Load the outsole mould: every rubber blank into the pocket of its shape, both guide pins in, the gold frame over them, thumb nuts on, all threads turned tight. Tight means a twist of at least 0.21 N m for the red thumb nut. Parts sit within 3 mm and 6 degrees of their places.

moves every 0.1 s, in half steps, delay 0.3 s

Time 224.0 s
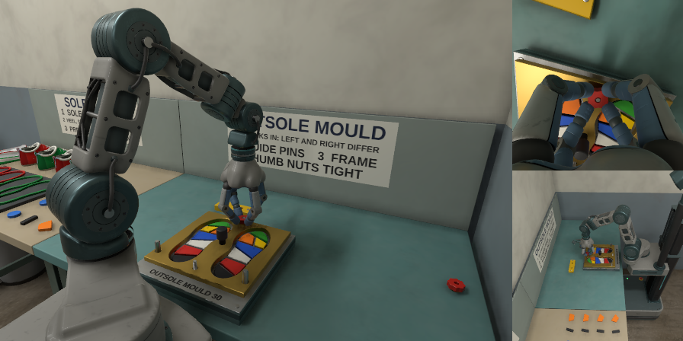C519 R491594432499600500547500412024t500479656i522500656m500522656r479500656e449491387

R502496499500564500500
R502496499499530498500
hold
Rt500509496i485499492m500482491r517499491
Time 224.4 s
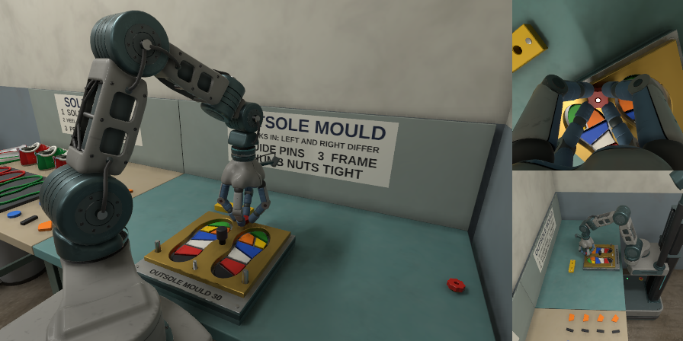C519 R491594432499600500474500404024t500479656i522500656m500522656r479500656e448492387

Rt500510495i482499491m500480489r519499490
Rt500505498i491500496m500489495r510500495
Rt500501500i499500500m500500499r501500500
Rt500498500i502500500m500502500r498500500
R502498499t500496500i504500500m500504500r496500500
hold
Ri502500500
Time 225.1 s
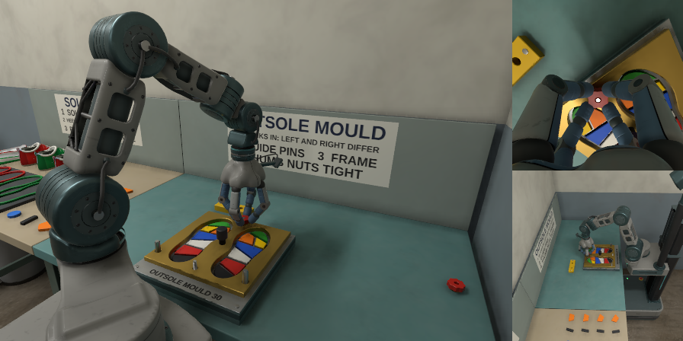C519 R491594432500600500467500406026t500479656i522500656m500523657r478500656e448493387

hold
Rt500498500i502500500m500501500r498500500
R500500500501482502500t500497501i503500501m500502501
R500500500501454502500t500497501r497500501
R499500498500422500500i502500501
